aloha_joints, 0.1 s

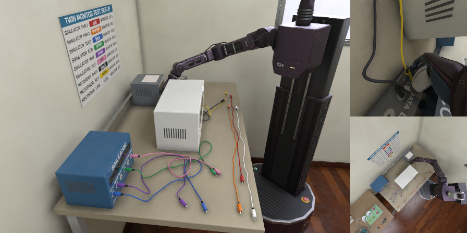R joints 2 67 -7 70 84 -40 -84, 445 -563 45, 27 -53 -80, 69 69 -22, 2, tips 16 29 90, 15 49 92, 5 38 53, -9 36 47, -18 35 42. Torso joints 710. Base. Camera 1175 562 666, -51 -71 -49, -80 60 -4
[0.035, 1.174, -0.123, 1.222, 1.474, -0.707, -1.465, 0.02, 0.016, 0.029, 0.090, 0.015, 0.049, 0.092, 0.005, 0.038, 0.053, -0.009, 0.036, 0.047, -0.018, 0.035, 0.042, 0.710, 0.000, 0.000, 0.000]

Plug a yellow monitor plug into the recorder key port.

[0.110, 1.183, -0.196, 1.218, 1.364, -0.740, -1.386, 0.00, 0.018, 0.047, 0.079, 0.020, 0.029, 0.079, 0.005, 0.038, 0.053, -0.009, 0.036, 0.046, -0.018, 0.035, 0.042, 0.710, 0.000, 0.000, 0.000]
